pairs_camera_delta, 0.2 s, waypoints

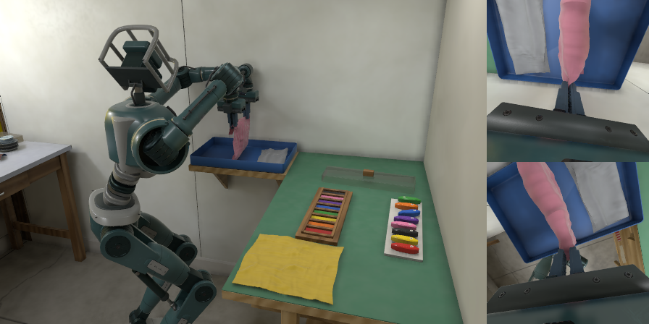R -41 -152 1720, 9 87 49, 89 15 -43, 8. L 14 -213 1883, 3 93 36, -91 -13 40, 3. Base. Camera 658, -3 -93 -36

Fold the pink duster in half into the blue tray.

R: position x=+9 y=+10 z=+0 grip=-3 | L: position x=+9 y=+10 z=+0 rotation rx=+0.0 ry=+0.0 rz=-0.1 grip=+3 | base forward=+0 left=+0 turn_left=+0.0
